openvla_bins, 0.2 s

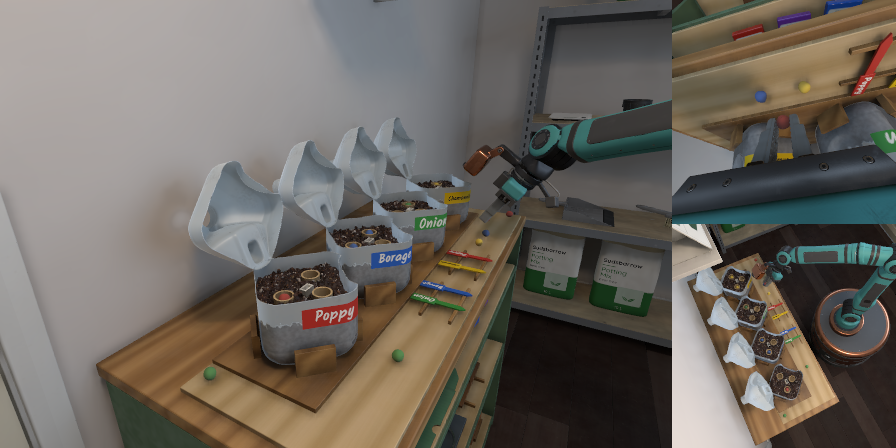R 385 -22 1032, -47 67 58, -53 32 -79, 17. Camera 436, -2 -93 -36

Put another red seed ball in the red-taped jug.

105 125 98 128 128 128 35
